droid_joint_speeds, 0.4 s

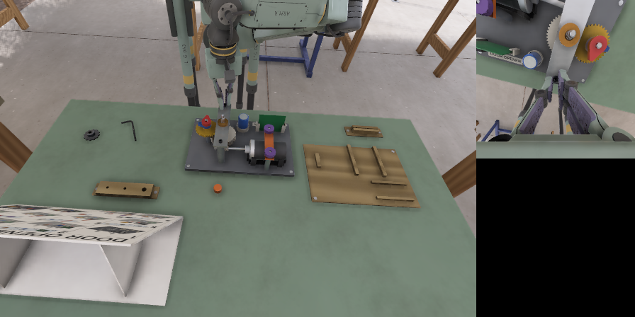R joints -71 105 58 142 55 98 -83, 472 -23 954, -1 1 -100, 10 -100 -1, 9. Torso joints 607. Base. Camera 1026 -79 1411, -59 12 -80, 14 99 4

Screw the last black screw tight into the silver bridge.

[-0.02, -0.05, -0.01, -0.01, 0.03, 0.04, 2.18, 1.00, 0.000, 0.000, 0.000, 0.000]
